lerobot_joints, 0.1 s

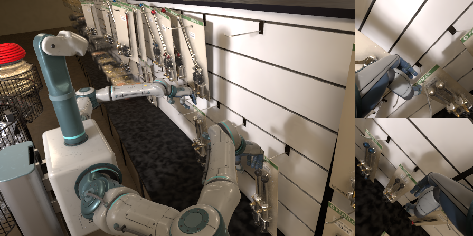R joints 129 68 60 124 -88 -69 72, 532 -186 990, 10 2 -99, 98 15 10, 27, tips 15 26 122, 21 69 123, 4 68 123, -12 69 119, -28 71 108. L joints 102 77 79 100 -112 -44 44, 656 379 978, 40 13 -91, -92 11 -39, 28, tips 15 -26 122, 21 -68 123, 4 -69 123, -12 -69 120, -28 -72 108. Torso joints 746. Camera 28 -730 1564, 39 80 -46, 88 -47 -8
{"right_j1.pos": 129.3, "right_j2.pos": 68.2, "right_j3.pos": 60.2, "right_j4.pos": 123.8, "right_j5.pos": -88.3, "right_j6.pos": -69.0, "right_j7.pos": 71.7, "right_grip.pos": 29, "right_thumb_x.pos": 15.4, "right_thumb_y.pos": 26.1, "right_thumb_z.pos": 122.3, "right_index_x.pos": 20.6, "right_index_y.pos": 68.9, "right_index_z.pos": 123.2, "right_middle_x.pos": 4.3, "right_middle_y.pos": 68.1, "right_middle_z.pos": 123.1, "right_ring_x.pos": -12.4, "right_ring_y.pos": 69.2, "right_ring_z.pos": 119.4, "right_little_x.pos": -27.8, "right_little_y.pos": 70.6, "right_little_z.pos": 108.0, "left_j1.pos": 101.6, "left_j2.pos": 77.2, "left_j3.pos": 79.3, "left_j4.pos": 100.0, "left_j5.pos": -112.2, "left_j6.pos": -44.1, "left_j7.pos": 43.9, "left_grip.pos": 30, "left_thumb_x.pos": 14.8, "left_thumb_y.pos": -26.0, "left_thumb_z.pos": 122.3, "left_index_x.pos": 20.6, "left_index_y.pos": -68.3, "left_index_z.pos": 123.1, "left_middle_x.pos": 3.9, "left_middle_y.pos": -68.9, "left_middle_z.pos": 123.1, "left_ring_x.pos": -12.0, "left_ring_y.pos": -68.7, "left_ring_z.pos": 119.6, "left_little_x.pos": -27.7, "left_little_y.pos": -72.3, "left_little_z.pos": 107.9, "t1.pos": 745.7}

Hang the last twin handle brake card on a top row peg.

{"right_j1.pos": 129.2, "right_j2.pos": 68.0, "right_j3.pos": 60.2, "right_j4.pos": 123.5, "right_j5.pos": -88.3, "right_j6.pos": -68.8, "right_j7.pos": 71.6, "right_grip.pos": 29, "right_thumb_x.pos": 15.3, "right_thumb_y.pos": 26.1, "right_thumb_z.pos": 122.3, "right_index_x.pos": 20.6, "right_index_y.pos": 69.1, "right_index_z.pos": 122.5, "right_middle_x.pos": 4.3, "right_middle_y.pos": 67.6, "right_middle_z.pos": 123.1, "right_ring_x.pos": -12.4, "right_ring_y.pos": 68.5, "right_ring_z.pos": 119.6, "right_little_x.pos": -27.8, "right_little_y.pos": 70.7, "right_little_z.pos": 107.5, "left_j1.pos": 100.6, "left_j2.pos": 77.1, "left_j3.pos": 78.4, "left_j4.pos": 96.5, "left_j5.pos": -118.1, "left_j6.pos": -40.1, "left_j7.pos": 45.6, "left_grip.pos": 30, "left_thumb_x.pos": 14.4, "left_thumb_y.pos": -25.3, "left_thumb_z.pos": 121.7, "left_index_x.pos": 20.6, "left_index_y.pos": -68.3, "left_index_z.pos": 123.1, "left_middle_x.pos": 4.6, "left_middle_y.pos": -69.2, "left_middle_z.pos": 122.6, "left_ring_x.pos": -12.0, "left_ring_y.pos": -68.4, "left_ring_z.pos": 119.7, "left_little_x.pos": -27.7, "left_little_y.pos": -72.4, "left_little_z.pos": 108.0, "t1.pos": 745.7}
